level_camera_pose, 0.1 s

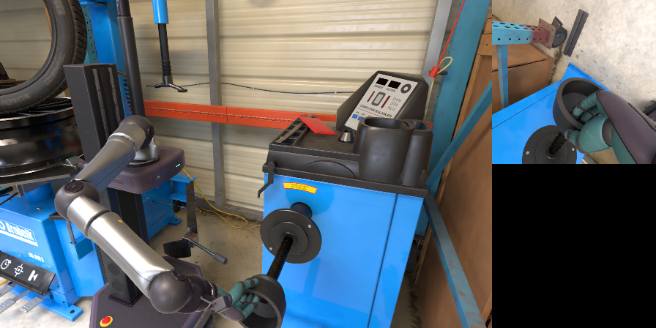R 21 551 543, 64 4 77, 25 93 -26, 2, tips 16 38 124, 22 58 125, 4 52 124, -12 57 121, -26 66 109. Camera 1304, 0 38 93, 100 0 0
R505638386564504577525593474002t500500500i500500500m500500500r500500500l500500500

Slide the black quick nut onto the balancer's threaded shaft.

R505638387564504577525593475000t500539476i497479490m501492496r501496499l499499500
